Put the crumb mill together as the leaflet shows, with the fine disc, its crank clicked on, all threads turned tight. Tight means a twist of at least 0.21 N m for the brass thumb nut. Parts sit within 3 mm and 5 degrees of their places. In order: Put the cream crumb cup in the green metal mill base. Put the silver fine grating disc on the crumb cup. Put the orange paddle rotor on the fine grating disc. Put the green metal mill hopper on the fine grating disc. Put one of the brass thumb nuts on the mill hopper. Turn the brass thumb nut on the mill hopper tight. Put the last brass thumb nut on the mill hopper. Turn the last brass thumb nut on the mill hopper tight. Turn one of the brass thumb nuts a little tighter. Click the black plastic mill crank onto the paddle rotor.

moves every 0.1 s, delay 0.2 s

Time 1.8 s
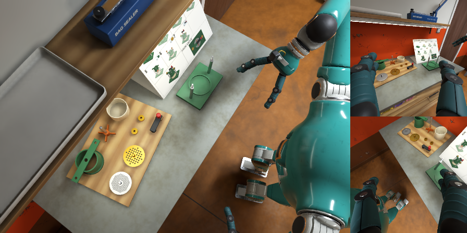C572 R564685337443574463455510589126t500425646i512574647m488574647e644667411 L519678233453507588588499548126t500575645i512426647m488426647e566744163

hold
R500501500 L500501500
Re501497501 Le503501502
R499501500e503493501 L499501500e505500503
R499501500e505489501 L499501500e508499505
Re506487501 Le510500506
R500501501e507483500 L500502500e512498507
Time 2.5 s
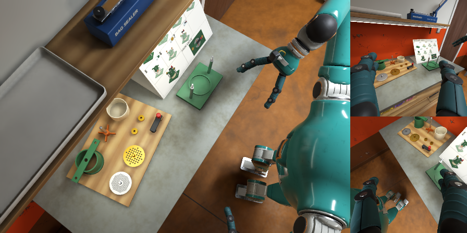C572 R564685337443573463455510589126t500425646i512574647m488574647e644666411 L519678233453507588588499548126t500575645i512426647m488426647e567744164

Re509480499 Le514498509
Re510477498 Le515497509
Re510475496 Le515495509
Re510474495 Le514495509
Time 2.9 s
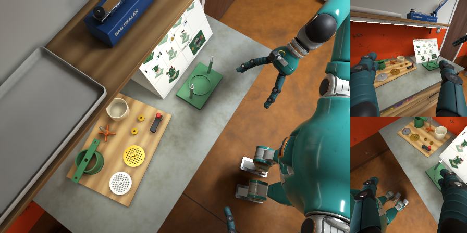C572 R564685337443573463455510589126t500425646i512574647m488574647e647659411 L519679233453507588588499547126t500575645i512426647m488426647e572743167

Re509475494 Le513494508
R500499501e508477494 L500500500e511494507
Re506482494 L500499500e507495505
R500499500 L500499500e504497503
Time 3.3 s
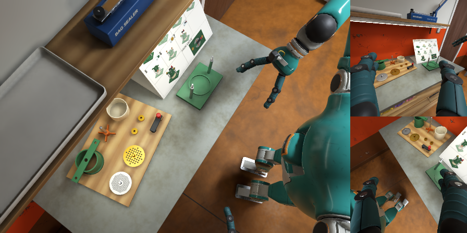C572 R564685337443573463455510589126t500425646i512574647m488574647e652648409 L519679233453507588588499547126t500575645i512426647m488426647e579741171

R500500500
hold
hold
hold
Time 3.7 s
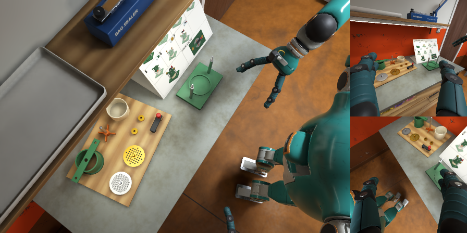C572 R564685337444574463455510589126t500425646i512574647m488574647e654642407 L519678233453507588588499547126t500575645i512426647m488426647e581740173

hold
B500500499
B502501492
B505502480
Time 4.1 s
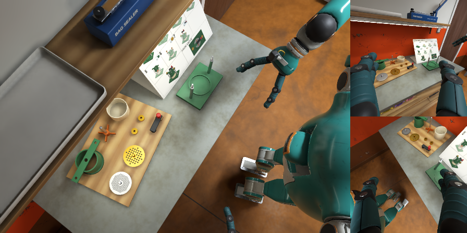C572 R564685337444574463455510589126t500425646i512574647m488574647e654642407 L519678233453507588588499547126t500575645i512426647m488426647e581740173

B509503466
B512504455
B515505445
L500500500 B517506437
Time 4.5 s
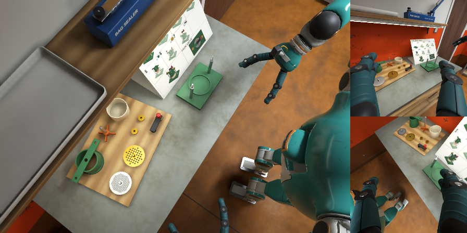C572 R566685342441573467461510592126t500425646i512574647m488574647e659643406 L513678242459507591591499541126t500575645i512426647m488426647e573740176

B519507430
B520507426
B520506425
B520506424
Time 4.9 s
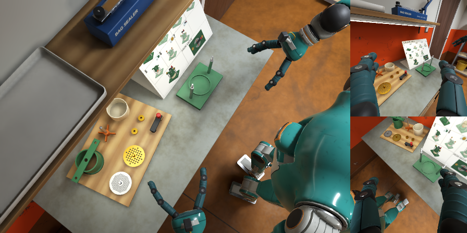C572 R572685355435573479480510597126t500425646i512574647m488574647e675643400 L500678267478507597598499522126t500575645i512426647m488426647e547740190

B519506427
B518506431
B516506439
B514505447
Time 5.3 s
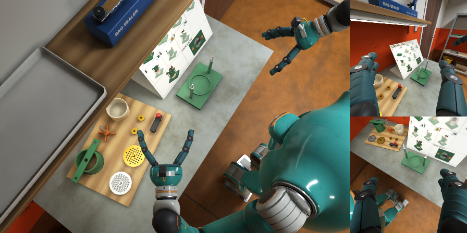C572 R582685368432573494502510599126t500425646i512574647m488574647e692643389 L492678299500507600600499500126t500575645i512426647m488426647e521740213

B511504457
B508503469
B505502482
hold
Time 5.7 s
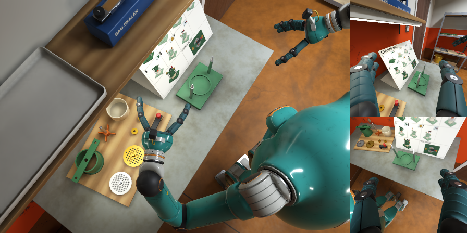C572 R590685376432573504517510598126t500425646i512574647m488574647e703643378 L491678320515507599599499485126t500575645i512426647m488426647e505740233

hold
hold
hold
hold
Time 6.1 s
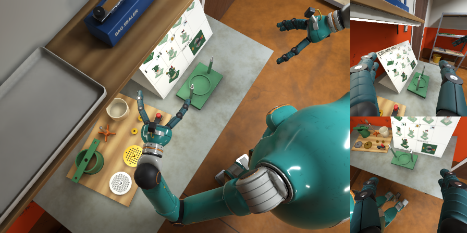C572 R591685376432573505519510598126t500425646i512574647m488574647e705643376 L491678323517507598599499483126t500575645i512426647m488426647e502740237

R511500506500502500500 L501511501497500495500t500498500i500502500m500502500
R524500512501504499500 L503523503494500490500t500490500i500510500m500510500
R537499517502507499500 L505535505489499485500t500494502i500504501m500504501
R545499522502510499500 L505543506486498481500t500484504i500512503m500512503
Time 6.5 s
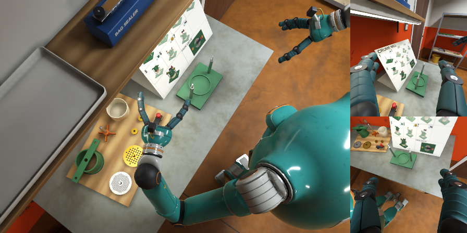C572 R594685378433574507521510597126t500425646i512574647m488574647e707645377 L491682323517509598598493483126t500573646i512428647m488428647e503741236

R549499524503512499500e514571507 L502548507483496480500t500498499i500504499m500504499
R550499524504513498500e513560499 L497550508482495482500t500501498i500501499m500501499
R551499525504513499500 L492550509481495485500t500504497i500499498m500499498
R550499525503513499500 L487549510480495488500t500495501i500505501m500505501
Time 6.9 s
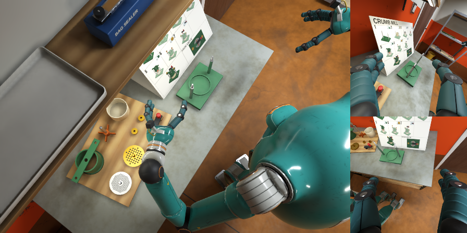C572 R613684388435573520535506593126t500425646i512574647m488574647e715675382 L493701326518525595593464492107t500563647i512438648m488438648e509743231

R548500524503512500500 L479543511480495493500t500478502i500518502m500518502e486489503
R544502522503510500500 L471538512481495497500t500500499i500499499m500499499
R534503517503507500500e507519484 L463531513481496501500
R522503511502504499500e510506484 L457522513480497504500t500511498
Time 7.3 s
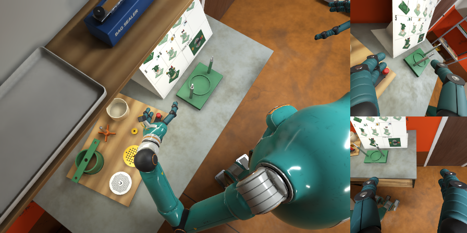C572 R634684399439571535551502586126t500425646i512574647m488574647e718696379 L485722330517549586586450511090t500553648i512446648m488446648e506741229

R511502506501502499500e508501489 L452513512480499507500
L451507512480501510500
L449502512479503513500
L449499512479504514500e473459540
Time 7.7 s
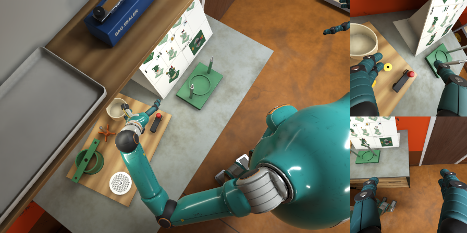C572 R642685403441571540556500583126t500425646i512574647m488574647e721702373 L466731335511572568589462526109t500564646i512437646m488437646e493729237

R501500500 L453499510479505514500e480464543
L459502509480506513500
L471504507484505510500
L483507505489504507500
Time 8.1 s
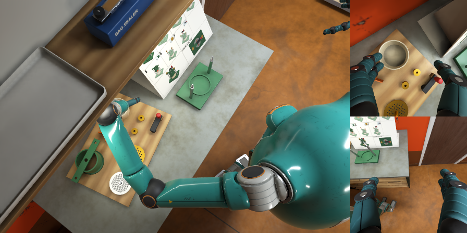C572 R642685403442571540556500583126t500425646i512574647m488574647e721702373 L444732339499591542595489528110t500564646i512437646m488437646e482711254

L493506503495502504500
hold
L501501500500500501500
hold
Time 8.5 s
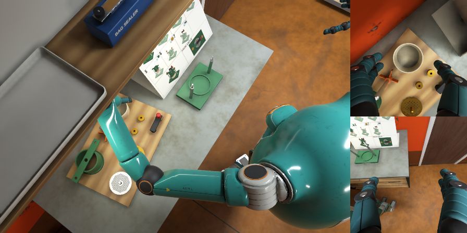C572 R642685403441571540556500583126t500425646i512574647m488574647e721702373 L437735340492595529597501524110t500564646i512437646m488437646e479705264

hold
hold
L499509502
L498519503499500500500
L499528502
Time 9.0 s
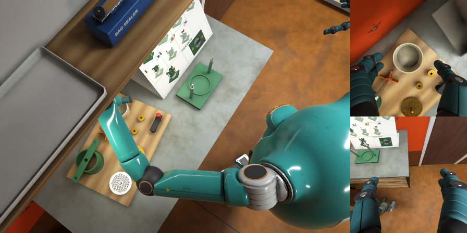C572 R642685403441571540556500583126t500425646i512574647m488574647e721702373 L438735340492595529597501524110t500564646i512437646m488437646e480705264

L499529501
L500526500
L500518500
L500509500
